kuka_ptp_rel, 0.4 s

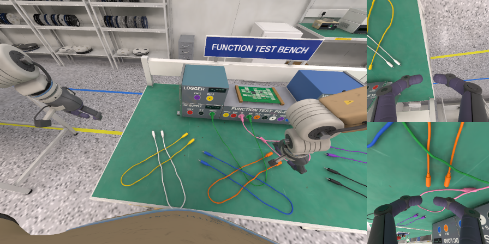R joints 112 29 -138 127 -75 -17 156, 344 -383 904, 20 -41 -89, 90 45 0, 19, tips 0 -18 130, 0 18 130. L joints 142 62 -127 128 -74 9 56, 367 372 1043, 29 -3 -96, 10 99 0, 19, tips 0 18 130, 0 -17 130. Torso joints 519. Base. Camera 97 9 1384, 64 6 -77, 10 -99 0

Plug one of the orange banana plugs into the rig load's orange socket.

R: PTP_REL {A1 -7.28, A2 -2.01, A3 -0.99, A4 -3.99, A5 1.99, A6 -5.59, A7 -0.21}
R: GRIP(19.1)
L: GRIP(18.5)
